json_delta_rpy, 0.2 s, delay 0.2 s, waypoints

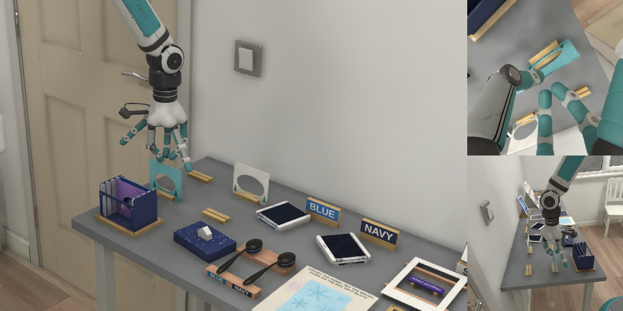R 593 12 116, 0 0 -100, 98 21 0, 15, tips 0 -15 146, 112 -37 129, 9 12 147, -9 12 147, -113 -36 129. Camera -200 -1191 772, 59 70 -41, 78 -63 4

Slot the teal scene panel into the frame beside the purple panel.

{"arm": {"position": {"x": -0.3, "y": -0.4, "z": -21.1}, "grip": 0.06, "thumb": {"thumb_x": 0.0, "thumb_y": 2.5, "thumb_z": 0.0}, "index": {"index_x": 0.3, "index_y": -0.2, "index_z": -0.3}, "middle": {"middle_x": -3.0, "middle_y": -3.5, "middle_z": 0.0}, "ring": {"ring_x": 2.0, "ring_y": -3.0, "ring_z": 0.0}, "little": {"little_x": -0.1, "little_y": 0.1, "little_z": 0.2}}}
